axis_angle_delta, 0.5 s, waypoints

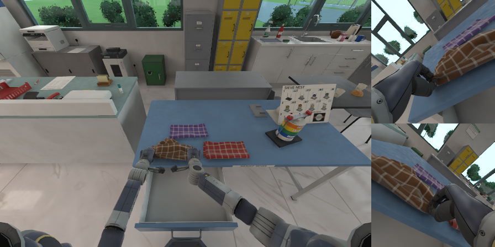R 574 -30 829, 38 0 -92, 92 0 38, 3, tips 16 41 123, 20 58 125, 4 59 125, -13 58 122, -28 59 110. L 574 201 828, 42 0 -91, -91 0 -42, 0, tips 20 -50 119, 18 -62 126, 5 -57 125, -12 -53 122, -27 -55 109. Base. Head 0 44. Camera 116 0 1562, 72 0 -70, 0 -100 0

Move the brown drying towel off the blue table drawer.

right position: 0.3 0.0 0.1; rotation: 0.00 1.00 -0.01 3.9; gripper: 2.6; thumb: -0.1 -1.5 0.2; index: 0.1 0.9 0.0; middle: 0.0 1.0 0.0; ring: 0.0 1.0 0.0; little: 0.0 1.1 0.0
left position: 0.0 0.0 0.1; thumb: -0.1 -2.2 -1.3; index: 0.2 2.5 -1.0; middle: 0.0 0.9 -0.4; ring: 0.0 0.0 0.0; little: 0.0 0.0 0.0
base: 0.0 -0.1 0.0
